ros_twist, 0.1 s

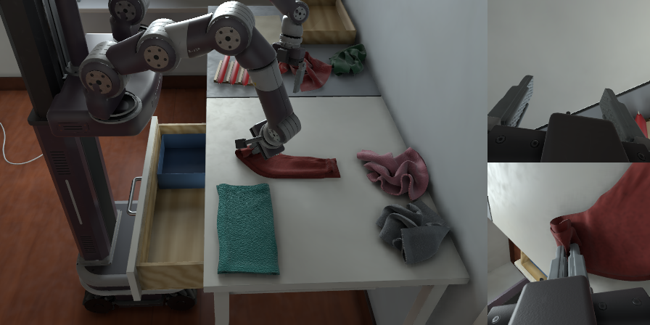R 424 -144 173, -23 58 -78, 43 -66 -61, 6. L 521 89 236, -15 -27 -95, -83 56 -3, 94. Base. Camera 320 -1126 1015, 5 74 -67, 100 -5 2

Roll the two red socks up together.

right_twist: {linear: {x: 0.005, y: -0.006, z: 0.001}, angular: {x: -0.04, y: -0.05, z: 0.00}}
right_gripper: {position: 0.005}
left_twist: {linear: {x: 0.000, y: 0.000, z: 0.000}, angular: {x: 0.00, y: 0.00, z: 0.00}}
left_gripper: {position: 0.094}
cmd_vel: {linear: {x: 0.000, y: 0.000}, angular: {z: 0.00}}
